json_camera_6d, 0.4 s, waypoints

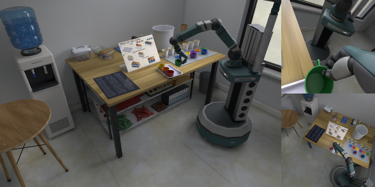R 386 -294 1839, -6 67 74, 93 30 -20, 0, tips 15 42 124, 21 54 125, 4 52 125. Base. Camera 1678, -4 -83 -56
{"arm": {"position": [0.386, -0.294, 1.839], "rotation": [0.353, -0.676, 0.647, 0.934, 0.300, -0.196], "gripper": 0.000, "thumb": [0.015, 0.042, 0.124], "index": [0.021, 0.054, 0.125], "middle": [0.004, 0.052, 0.125]}, "base": [0.000, 0.000, 0.000]}

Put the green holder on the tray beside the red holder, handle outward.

{"arm": {"position": [0.382, -0.265, 1.839], "rotation": [0.267, -0.674, 0.689, 0.962, 0.229, -0.150], "gripper": 0.000, "thumb": [0.017, 0.057, 0.118], "index": [0.020, 0.046, 0.122], "middle": [0.005, 0.047, 0.123]}, "base": [0.000, 0.000, 0.000]}
